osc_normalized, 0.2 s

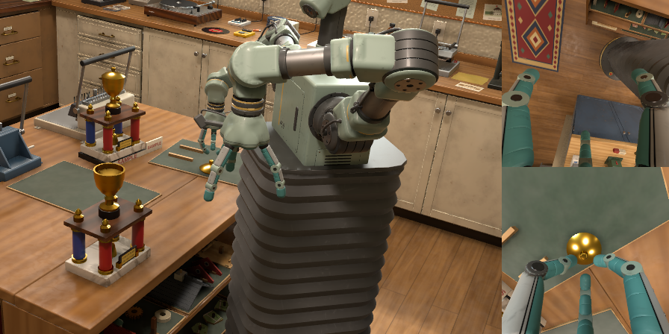R 139 -626 93, 0 0 -100, 22 97 0, 29, tips 0 -23 147, 20 11 146, -19 11 147. L 327 363 456, 0 0 -100, 0 -100 0, 142, tips 0 82 147, 71 -41 147, -71 -41 147. Base. Camera 665 1471 1019, -28 -87 -41, -96 27 9

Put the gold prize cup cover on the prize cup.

[0.006, -0.004, -0.101, 0.000, 0.000, 0.000, 0.58, 0.000, 0.000, 0.000, 0.000, 0.000, 0.000, 0.000, 0.000, 0.000, 0.000, 0.000, 0.000, 0.000, 0.000, 0.000, -1.00, 0.000, 0.000, 0.000, 0.000, 0.000, 0.000, 0.000, 0.000, 0.000, 0.000, 0.000, 0.000]
